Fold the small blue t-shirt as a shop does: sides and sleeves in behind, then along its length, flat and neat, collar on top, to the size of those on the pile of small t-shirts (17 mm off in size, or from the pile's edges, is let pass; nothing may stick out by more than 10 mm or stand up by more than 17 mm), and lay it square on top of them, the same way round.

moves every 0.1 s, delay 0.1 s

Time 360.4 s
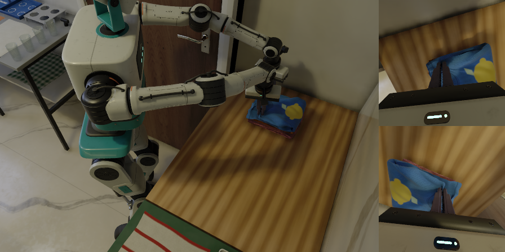C550 R573740470514598517404509527004e512649409 L587739496515599504579491439005e507656518

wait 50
R500500500 L501500500
R500499500 L501499500500501501500
R500498499500501499500 L500498500
R500497499 L500497500
R499497500 L500496501
R499497501 L500497501501500501500
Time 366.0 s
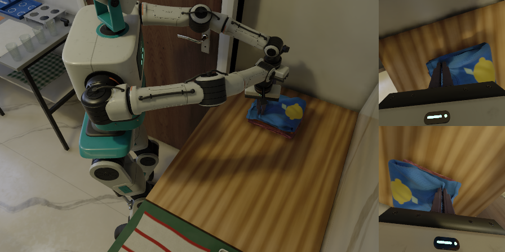C550 R573739469515597517405510528004e512648408 L587738496514599504578491438005e507656517

R498496501500501500500 L500497502
R497496501 L499497501501500501500
R497497500500501500500 L498496502
R497498500 L498498502501500501500
R497498501500501499500 L499498503
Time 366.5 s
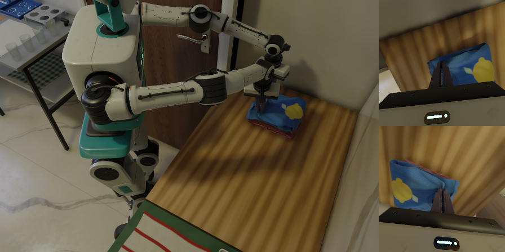C550 R572737470515597517405510529003e512646408 L586737497513599505578493438005e507655516

R496497501 L498498502501500501495
R495498501 L498498502
R495499502500501500500 L498498502501500500500
R496499502 L497499503501500501500
R495498502 L497499503501500501500
